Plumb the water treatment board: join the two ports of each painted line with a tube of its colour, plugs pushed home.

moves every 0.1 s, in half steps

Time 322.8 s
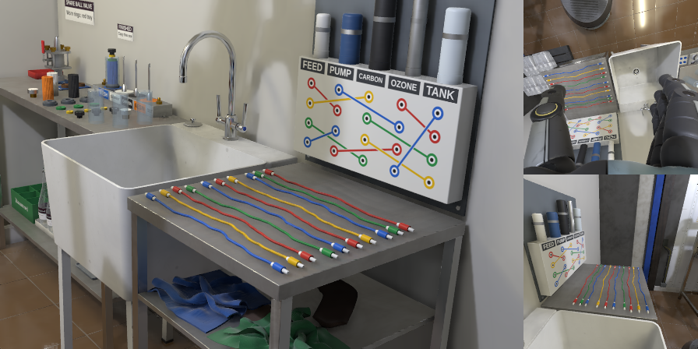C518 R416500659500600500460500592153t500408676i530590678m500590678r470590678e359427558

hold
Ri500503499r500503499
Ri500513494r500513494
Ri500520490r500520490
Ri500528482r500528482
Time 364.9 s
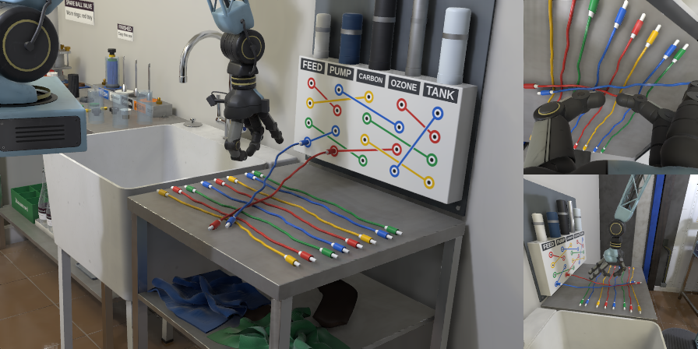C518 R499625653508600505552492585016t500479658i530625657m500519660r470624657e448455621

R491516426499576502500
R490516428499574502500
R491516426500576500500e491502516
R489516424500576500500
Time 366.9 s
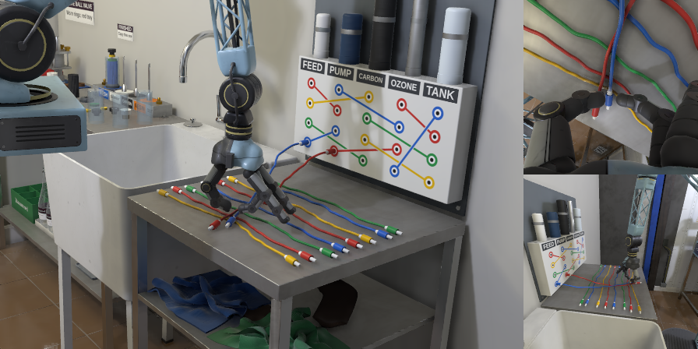C518 R494647615498600501597502474016t500479658i530625657m500519660r470624657e468466614

R498532499502500501500
R500524500
R501514498
R502512499t500500502
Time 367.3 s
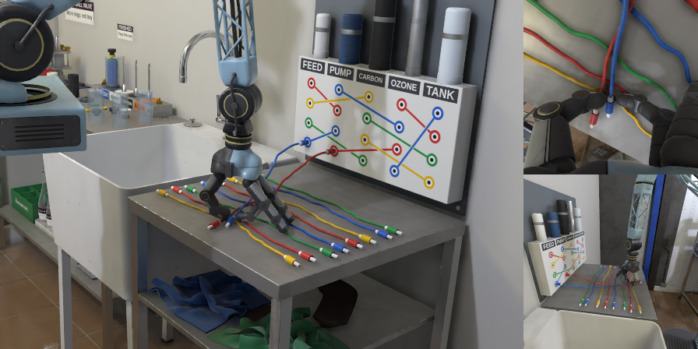C518 R493651615497600502597503475015t500480655i530626656m500519660r470624657e473469612

Rt500499503i500499501
Rt500499504i500498501
R502510499
Rt500499505
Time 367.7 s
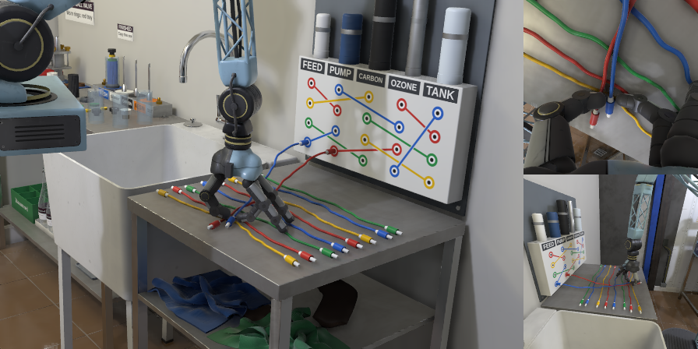C518 R493651615497600502597503475015t500481655i530625656m500519660r470625657e473469611

hold
Rt500498505i500498502
Rt500496505
Rt500497502i500499501m500496500
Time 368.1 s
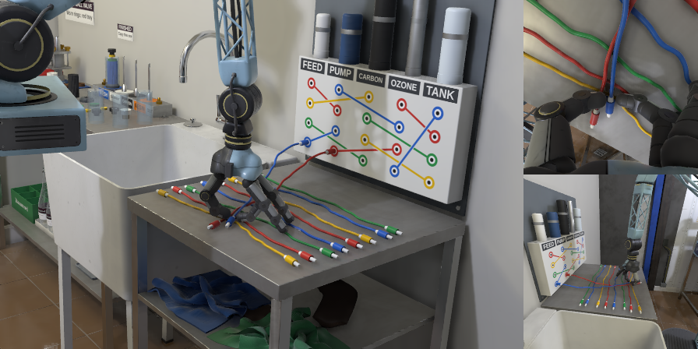C518 R493651615497600502597503475015t500481656i530625656m500519660r470625657e473469611

Rm500495500
Rm500495500
Rm500495500
Rm500495500
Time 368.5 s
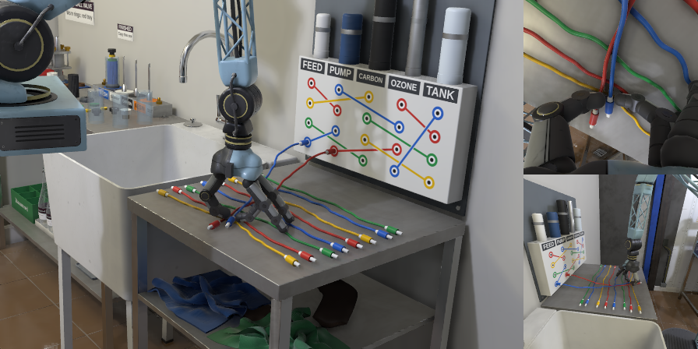C518 R494651615498600502597503475013t500480655i530625656m500515661r470625657e473469611

Rt500499502m500498499
Rt500505499i500498503m500489493r500497503
Rt500502501i500499501m500492496r500499501
Rt500509497i500495504m500482489r500496503
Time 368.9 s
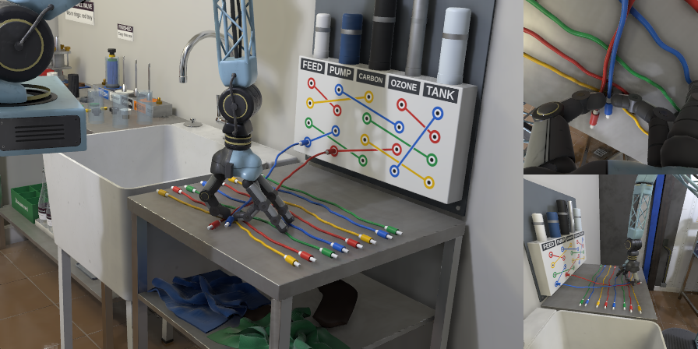C518 R493651615498600502597503475006t500481655i530625656m500509657r470625657e473469611

Rt500516493i500493506m500475483r500493506
Rt500519491i500493506m500473480r500490508
Ri500492506m500474481r500491507
R500504500t500519491i500492506m500473480r500492506
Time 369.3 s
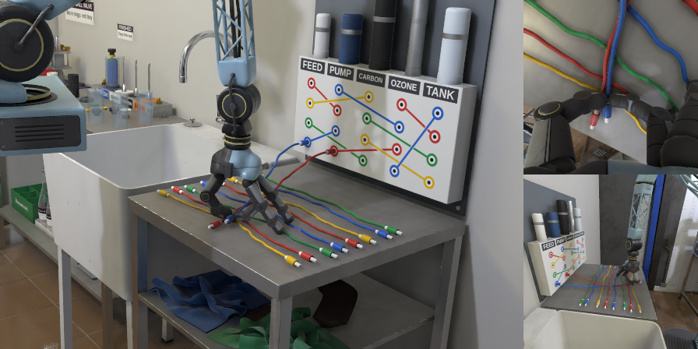C518 R494651615499600502597501474001t500483654i530622659m500507657r470616665e473469611

R500498500i500492506m500472479
R500488500t500520490i500492506r500495504
R498478499t500520489i500492506m500470477
R498464499i500492505r500498501
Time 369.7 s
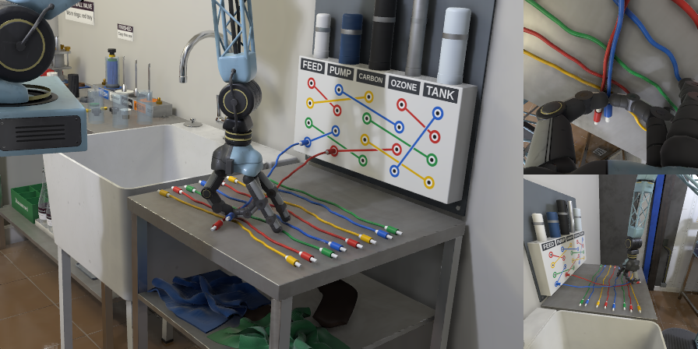C518 R494648615498600501597502474000t500485656i530614665m500508659r470609670e470467612

R500452500t500520487i500492505m500468475
R501462498i500492505r500499501
Rt500521487i500493504r500496502
Ri500493504m500468474r500496502
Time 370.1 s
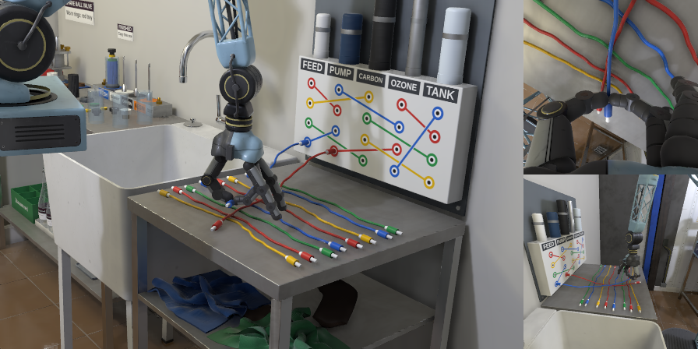C518 R494641615498600502597503474000t500485657i530605671m500507660r470607671e464461612

Rt500521486i500493504r500498501
Rt500521486i500494503m500467473r500497502
R503492505498494499500i500494503r500496502
R508472515497482495500r500497501
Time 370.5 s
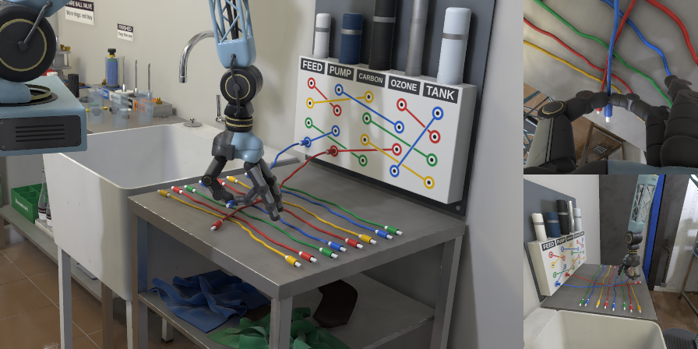C518 R494641615498600501597503476000t500485658i530597675m500507661r470602673e463461614

R512450529496468493500
R515432540495454490500t500522485r500498501
R521426548495442488500r500496502
R524434553497434489500e439466503
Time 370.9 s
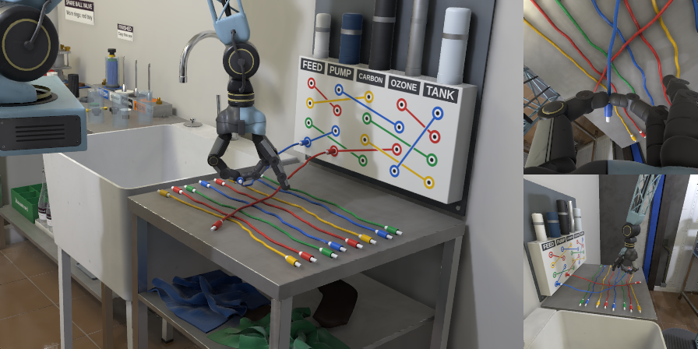C518 R498627624505600499599495509000t500485658i530595676m500507661r470599675e448452617

R526448552498428491500e462476493
R526462552499426496500e486484483
R523470551499426498500m500466472r500498501e503488476
R523474549499428496500
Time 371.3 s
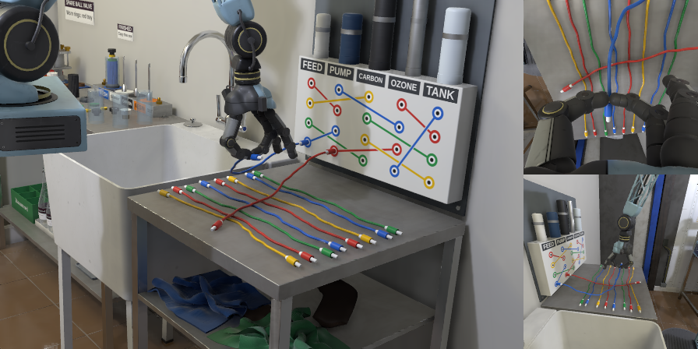C518 R503618635510600502579491561000t500485658i530595676m500507661r470597676e443448614

R523478549501428496500
R523482549501426498500
R523484549500426500500
R523486549500426500500
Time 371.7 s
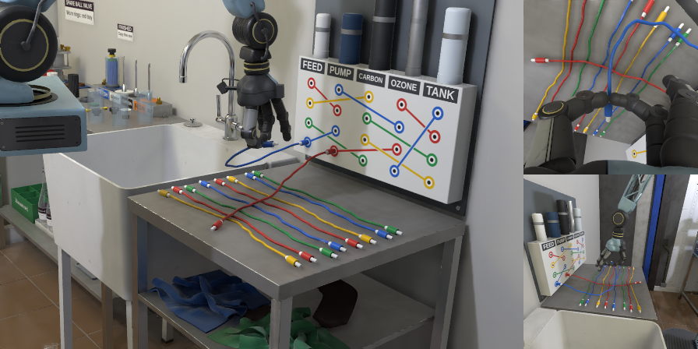C518 R508613646509599507533491594000t500485658i530595676m500507661r470595676e448448608

R525488549502428499500
R529488550502428499500
R532488553502426499500
R539490559502426501500
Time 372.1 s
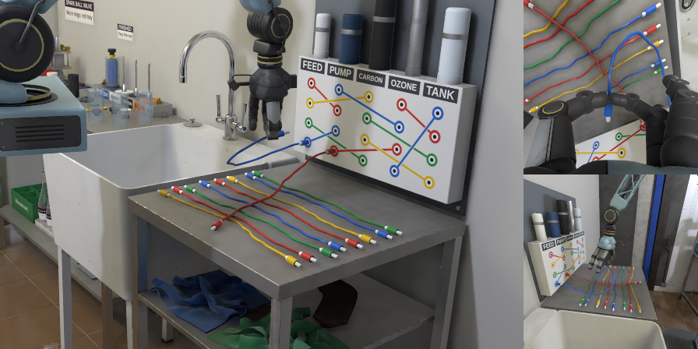C518 R514611657505599511477490597000t500485658i530595676m500507661r470595676e458451602

R551492567502430501500e557540492
R566498578504440501500e565556505
R579506586503456503500e573572515
R591514581503478505500e569582529
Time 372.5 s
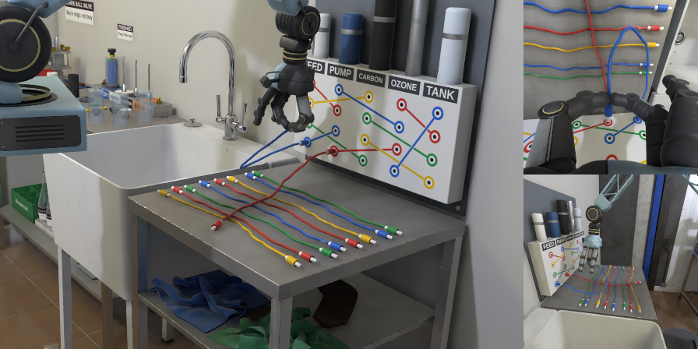C518 R528610674498599512437489577000t500485658i530595676m500507661r470595676e472463603

R587522574503494505500
R570526560
R555528548
R540526535
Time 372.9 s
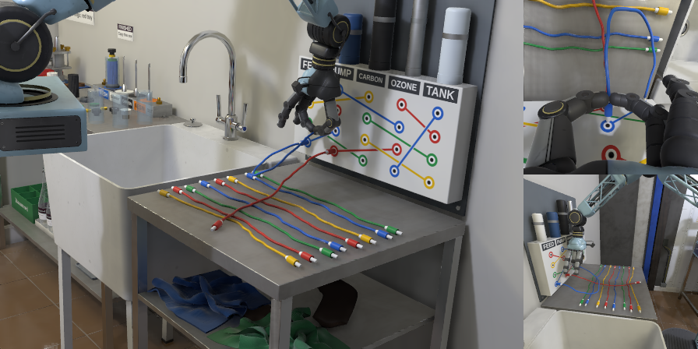C518 R545615688494599513435487575000t500485658i530595676m500507661r470595676e482480611

R525522522
R512510510
R501502502502500501500
hold
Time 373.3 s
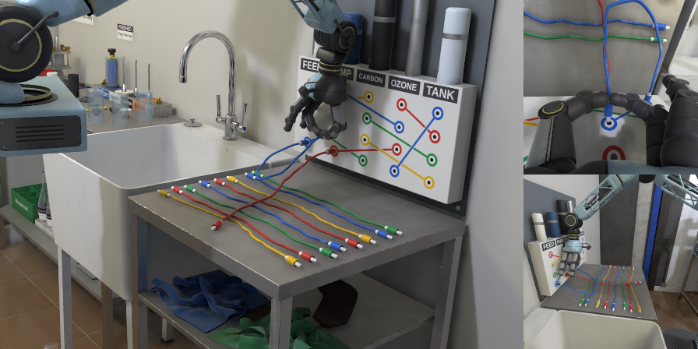C518 R548618691494599514435486575000t500485658i530595676m500507661r470595676e485485613

hold
R505498506
R507498511
R509504511
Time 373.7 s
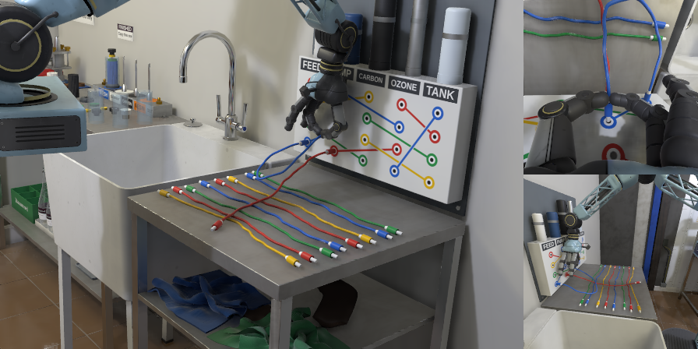C518 R549618692494599514435486575000t500485658i530595676m500507661r470595676e485486613

R508506509
R506506508
R505504506
R505496506
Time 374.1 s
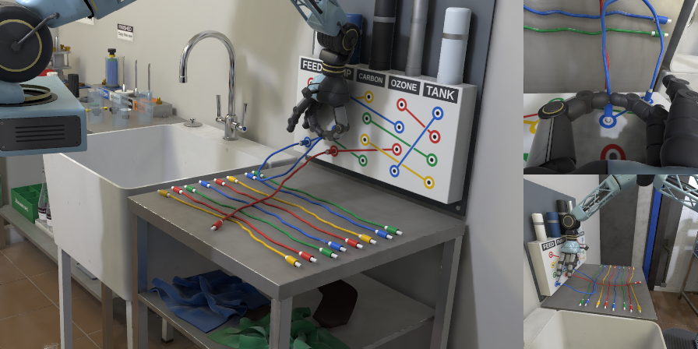C518 R550619693494599514435486575000t500485658i530595676m500507661r470595676e486489615

R505488506
R505488506501500498500
hold
hold
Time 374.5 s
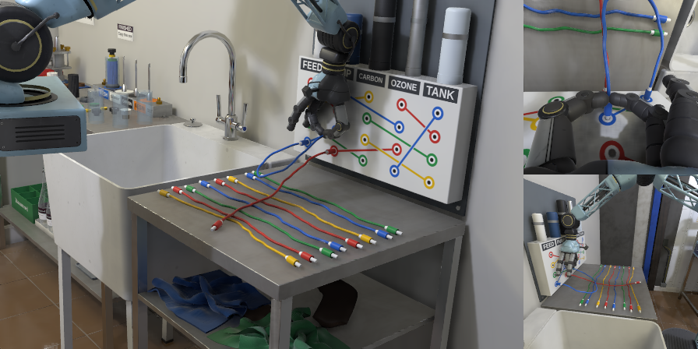C518 R550618694495599514435486575000t500485659i530595676m500507661r470595676e486488615

hold
R503486503
R503480503501500498500
R507480506506498493500
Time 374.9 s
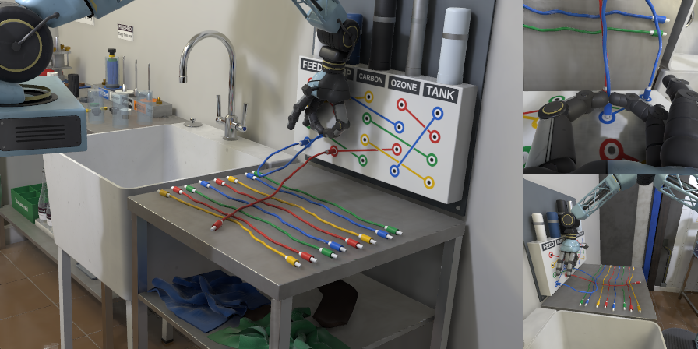C518 R550617694495599514435486575000t500485659i530595676m500507662r470595676e485487615

R510484509509494490500t500524483m500466470
R512488510512490487500
R515490513513488485500
R519488514509492490500
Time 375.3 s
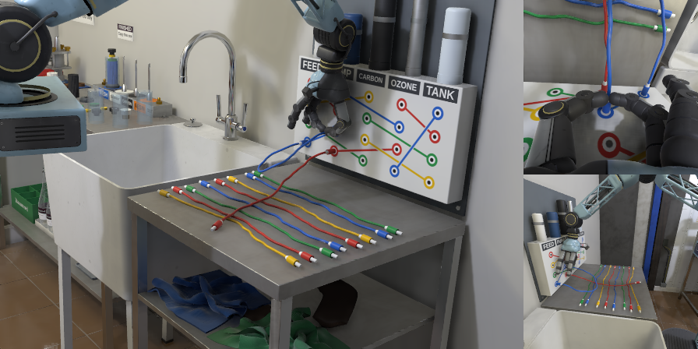C518 R552616695501598520430486570000t500484660i530595676m500507662r470595676e485485611

R517490513
R516490515
R516492515
R516494515
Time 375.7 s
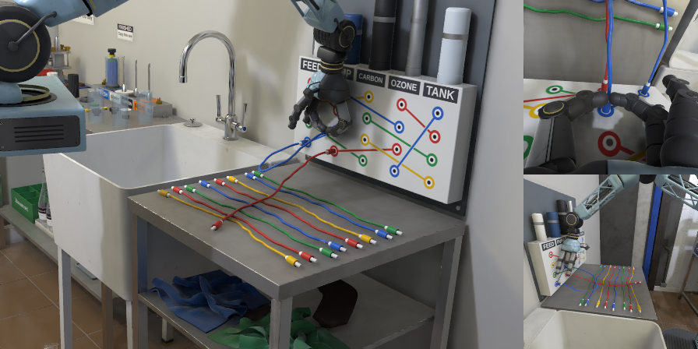C518 R552616695501598521429486569000t500484660i530595676m500507662r470595676e486485611

R515496513
R510496509501500498500
R505496504498500499500
R504498501497504503500
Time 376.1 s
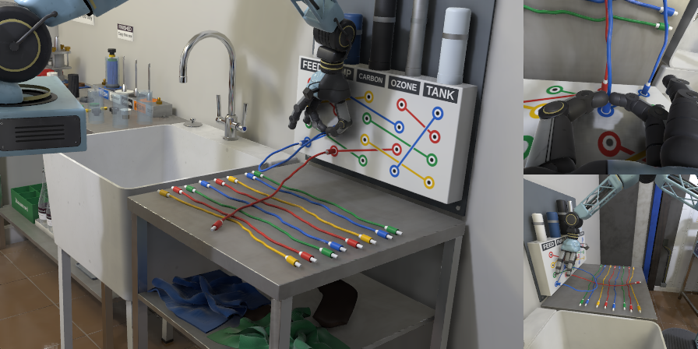C518 R552616695501598520430486570000t500484660i530595676m500507662r470595676e485485611

R501500498494506505500
R501500498497504503500
hold
hold
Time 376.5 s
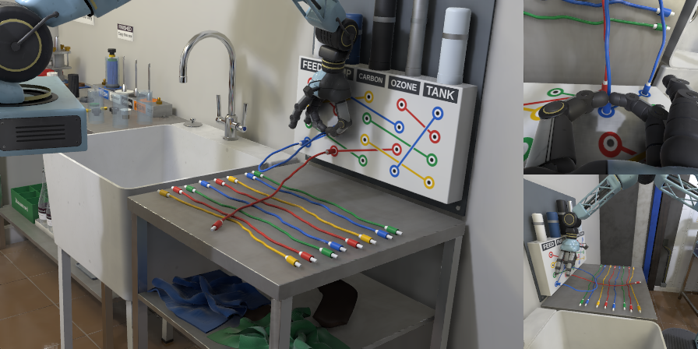C518 R552616695499598518432486572000t500485660i530595676m500507662r470595676e485486613

hold
Rm500465470
Rt500520486i500505498m500472477r500505497
Rt500508493i500515492m500490490r500516491
Rt500497498i500525485m500507497r500521487
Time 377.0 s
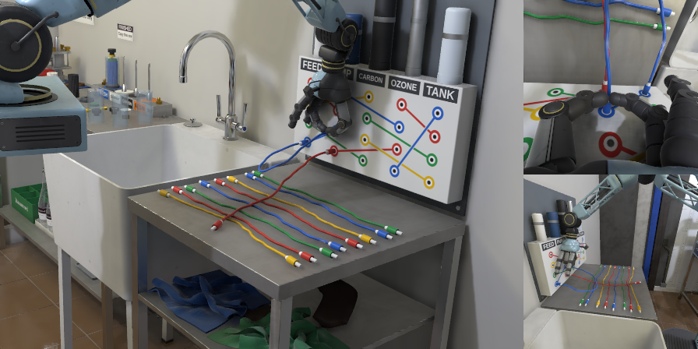C518 R552616695499598518432486572000t500484660i530600674m500507662r470600674e485486613

Rt500495499i500520487m500511499r500520487
Rt500494499i500515489m500512500r500515488
Ri500508493m500508501r500510492
Rt500498499m500503500
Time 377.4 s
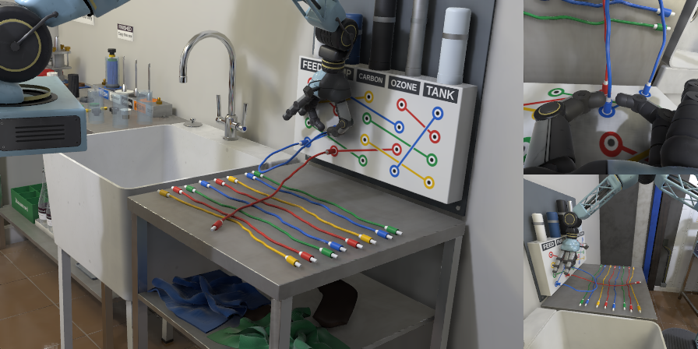C518 R552616695499598518432486572016t500480658i530622659m500519660r470622659e485486612

hold
R497500497t500501500m500499500
R493500494
R488496490
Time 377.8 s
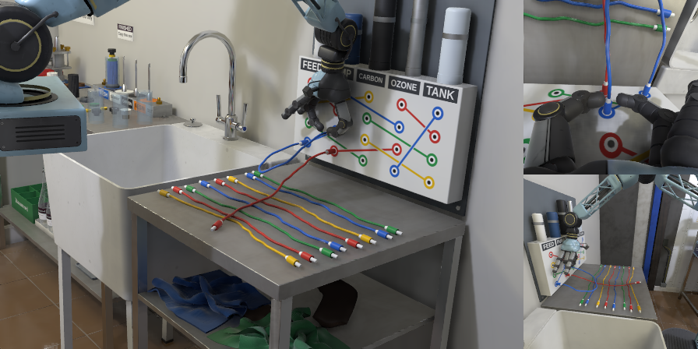C518 R552616694499598518432486572016t500480658i530625657m500519660r470625657e485485612

R482490484
R468470474
R453452461498500499500
R430450442496500501500
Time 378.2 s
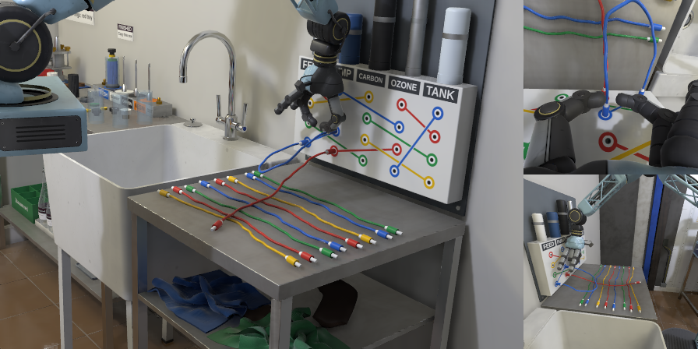C518 R545610689500598518432487572015t500480658i530625657m500518660r470625657e480476608

R413462428492500500500
R408478416490504499500
R411490407490508499500e435428474
R425502394491518502500e443440473
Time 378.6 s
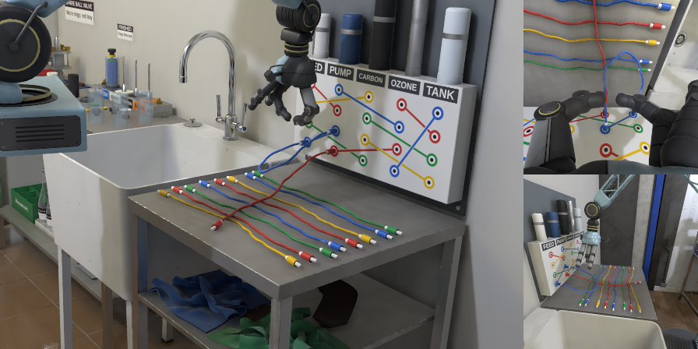C518 R526605671502599512434492575015t500480658i530625657m500518660r470625657e467458600

R440512386495528503500e455452470
R461522380497538503500
R481530375497546503500
R514536381497554503500
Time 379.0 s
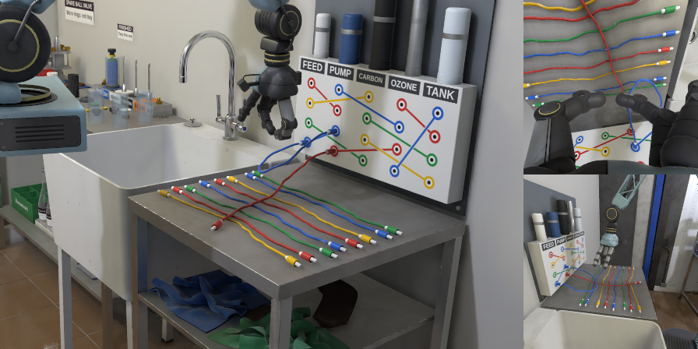C518 R516609645503599510458493590015t500480658i530625657m500518660r470625657e459449593

R548540393499562504500
R579542415499566504500
R600542436499564504500
R614538453498560501500
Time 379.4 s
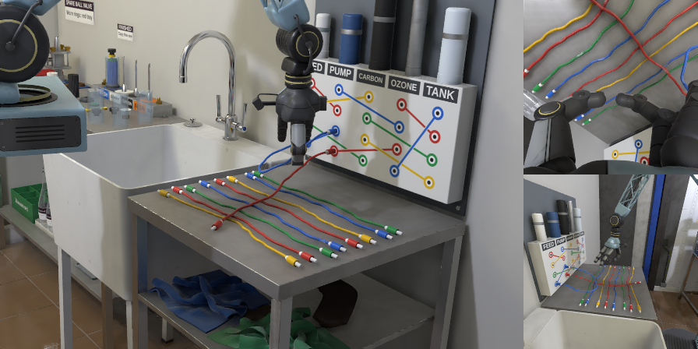C518 R532618625504600508505492600015t500480658i530625657m500518660r470625657e468455591

R620536463498558501500
R620536469500556500500
R623536472500556500500
R623534474500554500500
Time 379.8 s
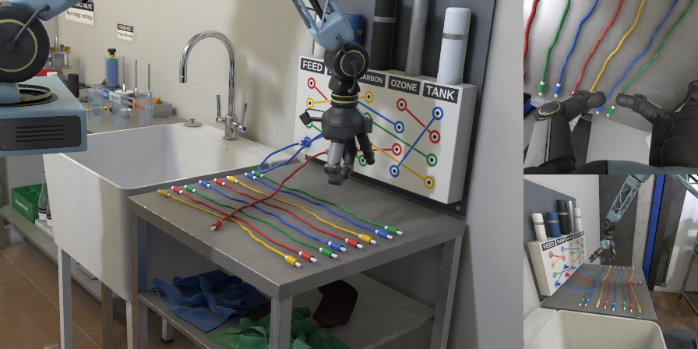C518 R558626617505600505548493588015t500480658i530625657m500518660r470625657e481470595

R618534477501552498500
R602530478501544498500e544572519
R582522483501536498500e535562517
R550512492501522498500e521538508
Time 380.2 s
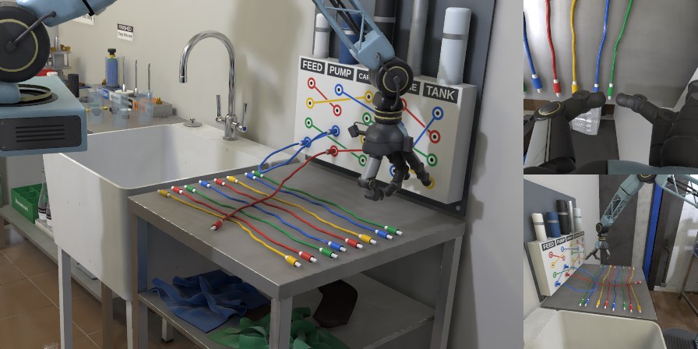C518 R581633612505600503575494566015t500480658i530625657m500518660r470625657e492486599

Re505512504
R501498502
hold
hold
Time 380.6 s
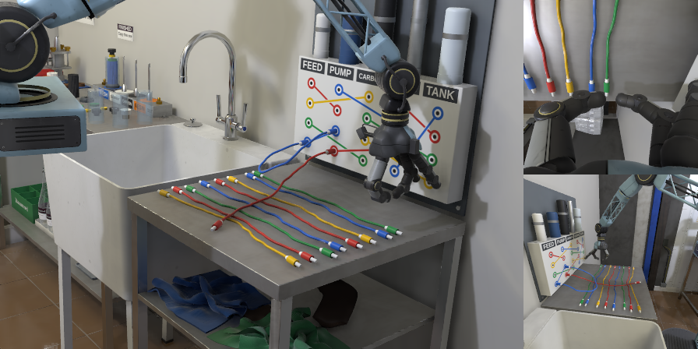C518 R583633612506600503577493564015t500480658i530625657m500518660r470625657e493488599

hold
R498520499498516501500
R499544498496532505500
R498558499496538507500
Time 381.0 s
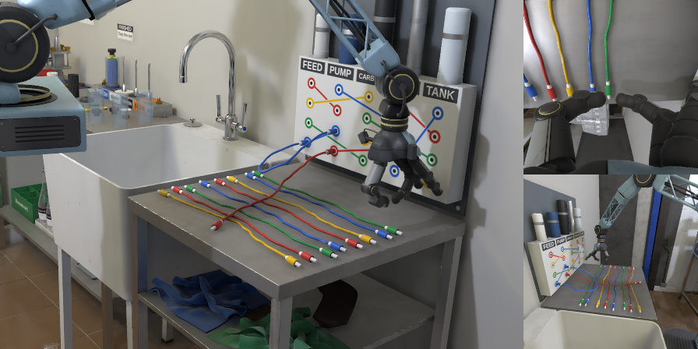C518 R583638612505600501584496554015t500480658i530625657m500518660r470625657e494492602

R499556498494536507500
R497550497496522505500
R500542500499510502500
R501534498
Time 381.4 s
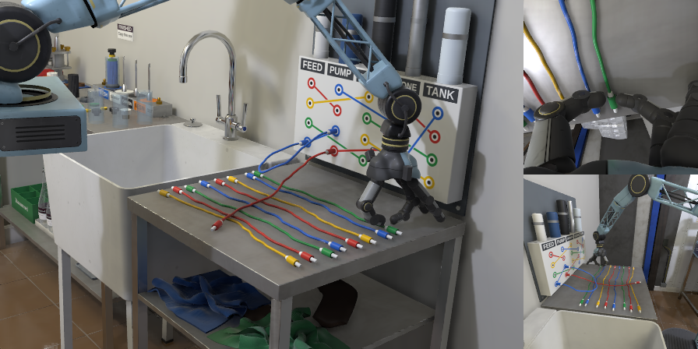C518 R582649612500600498593500538015t500480658i530625657m500518660r470625657e497502606

R501524498
R498514499
hold
R500504500
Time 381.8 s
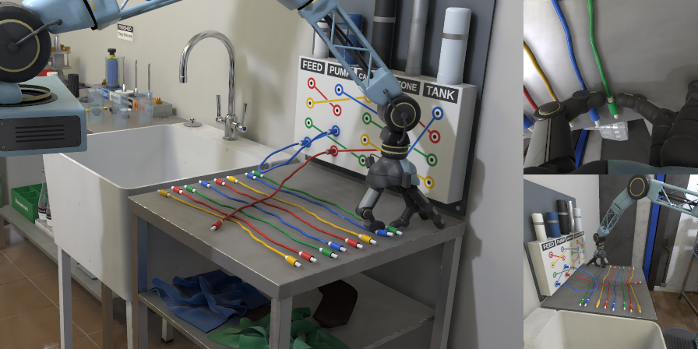C518 R582652611500600498593500538015t500480658i530625657m500518660r470625657e498504606

R500504500t500499500
hold
Rt500503500m500496500
R499504498t500504501m500495500
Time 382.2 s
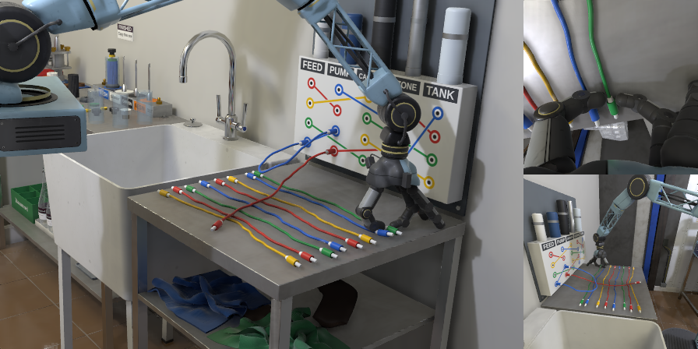C518 R582652612500600498593500538014t500480657i530625657m500517660r470625657e498504607

Rt500504501
Rt500504500m500495500
Rt500504498i500498502m500493496r500498501
Rt500512493i500494505m500480488r500495504
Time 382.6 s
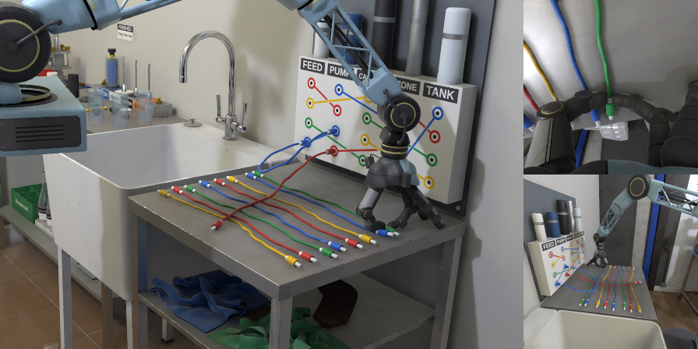C518 R582652611500600498593500538006t500483658i530624657m500512660r470624657e498504606

R501500498t500519488i500493506m500471479r500493506
R501492498t500520487i500492506m500471478r500492506
R500482500i500492506r500492506
R500470500t500518489i500492506m500473481r500492506
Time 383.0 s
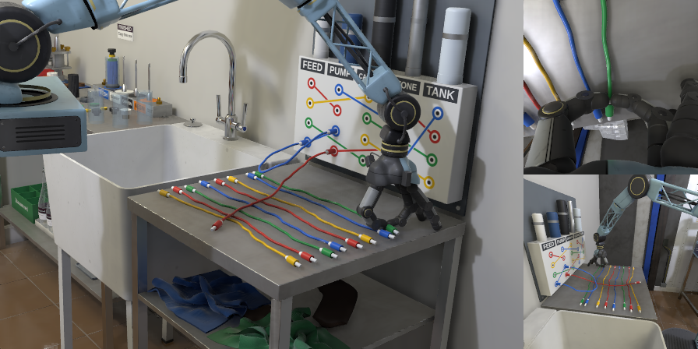C518 R582651611501600498593500538000t500486656i530616664m500509658r470615664e497503606

R500460500t500515492i500492505m500477486r500492505
R500452500t500511494i500492505m500481489r500492505
R500462500t500509496i500492505m500485492r500492505
R498484499t500507497i500492505m500489494r500492505
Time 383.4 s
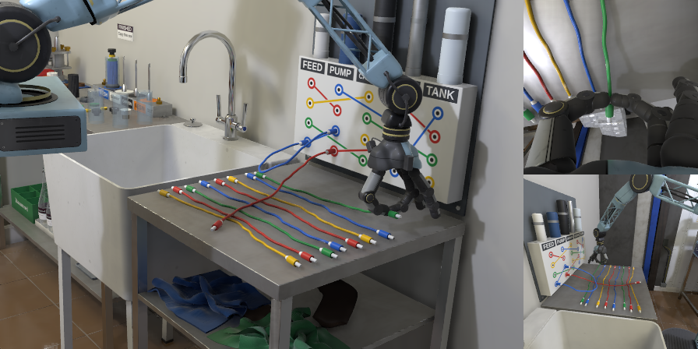C518 R582642611501600498593500538000t500487657i530608669m500509659r470607670e495497606

R500498500t500506497i500492505m500490495r500492505
Rt500506497i500495503m500491495r500496502
Rt500504498i500501499m500495497r500502499
R501484498499496498500t500503499i500508496m500495498r500508495
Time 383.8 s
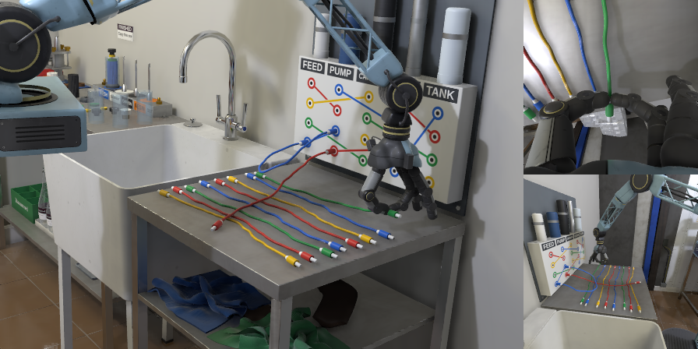C518 R582641611501600498593500538000t500486658i530600674m500510660r470600674e495497606

R502458494495490494500i500510494r500511494
R500428492493482489500i500509494r500510494
R499406489491476487500i500506496e453428509
R500390485491474487500t500504498i500505497m500495497r500504497e444420506
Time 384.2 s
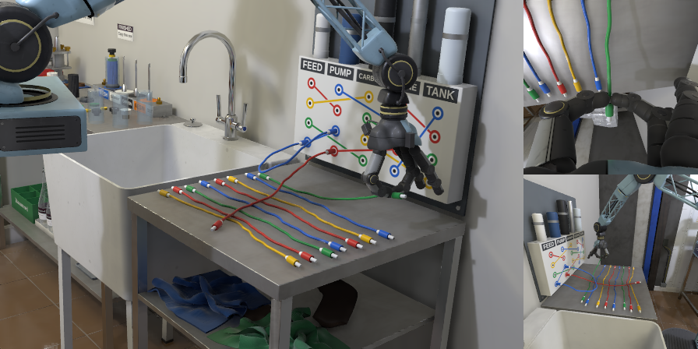C518 R583627609509599494587495549000t500486658i530611667m500509660r470611668e488485607

R499380483491474487500i500502499m500494497r500501499e438414496
R494374484491476487500t500505497i500499500m500493496e436412489
R491372483491478487500m500492496
R489372486493480489500t500506497m500492495
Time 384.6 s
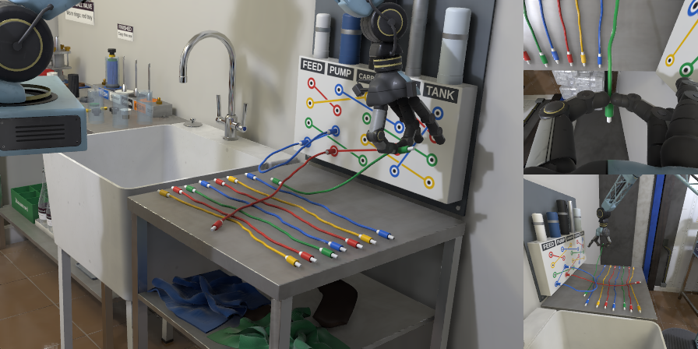C518 R582600605521597491575490565000t500486658i530612667m500509660r470612667e474466604

R488374486494484492500m500491495
R484374483493486494500t500507496i500501500m500490494
R482374484493488496500m500489494
R479374487493486496500m500488493
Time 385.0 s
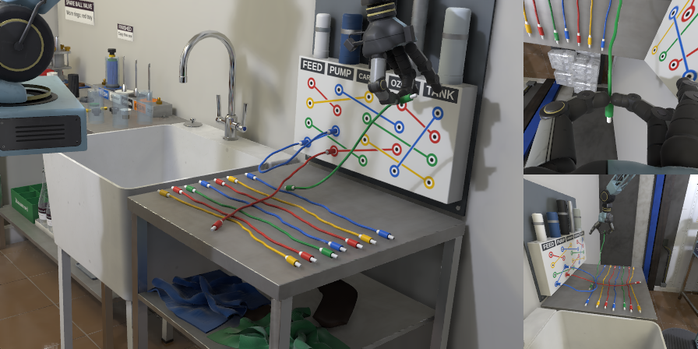C518 R578572602527596490567489574000t500487658i530613666m500509660r470612667e459450598

R476376491495484494500t500508496
R467378492495480494500
R457380496495474496500t500509495i500498501m500486492r500499501
R446384505497464497500
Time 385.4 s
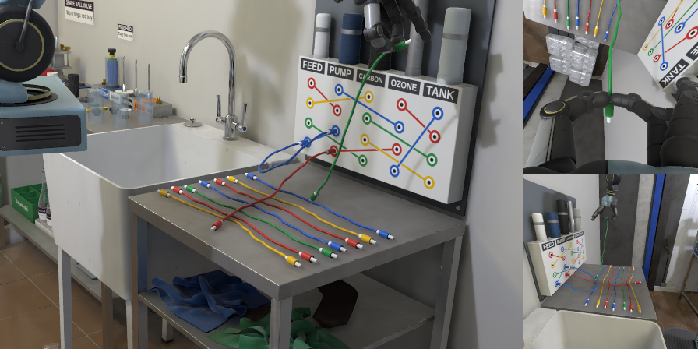C518 R571545600533594491553489584000t500487658i530612667m500510660r470612667e442438589

R435392514499454498500t500510494i500498501m500484490r500498501
R420406522498446499500
R408424535499440502500
R402444550499440502500t500511493i500498501m500482489r500499501
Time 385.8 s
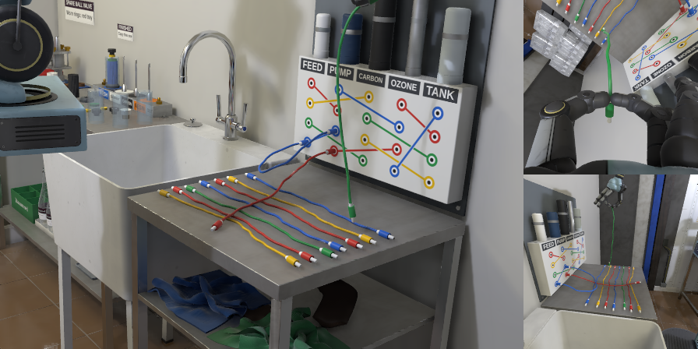C518 R554524606536593504516490598000t500487658i530610668m500510661r470610668e422428576

R398460562499444502500
R397476572501448502500t500512493i500498501m500481488r500498502
R399490579501454502500
R402502584501458502500t500513491i500498501m500479486r500498501
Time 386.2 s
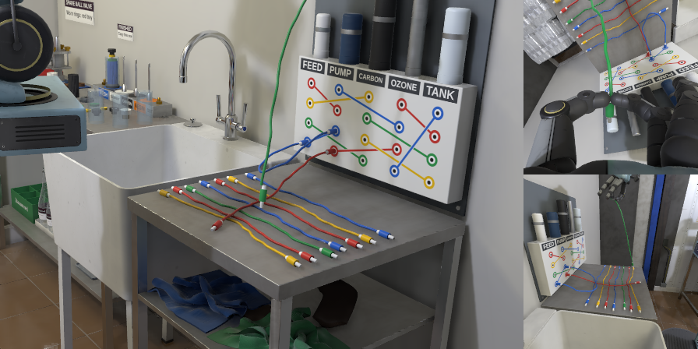C518 R535518618533593516481490598000t500487658i530608669m500510661r470609669e406424568

R405510589501462502500t500514491r500500499
R409522588499464504500i500498502m500478485r500500499
R413534589498464506500t500515491r500498501
R426550588498466506500t500515490i500498501m500477484r500497502
